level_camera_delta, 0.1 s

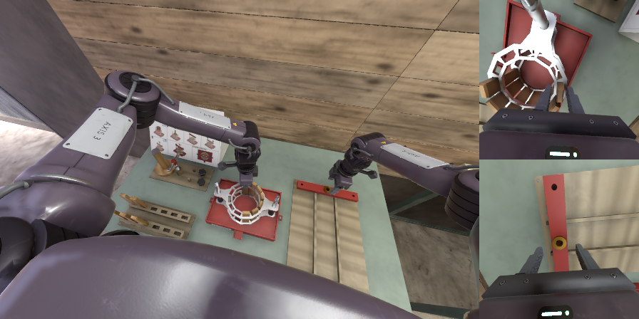R 417 700 353, 0 100 0, -25 0 -97, 66. L 23 650 339, 1 100 1, 0 -1 100, 30. Base. Camera 785, 0 82 58, 100 0 0

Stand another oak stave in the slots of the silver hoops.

R500500500 L500481500 B500500500
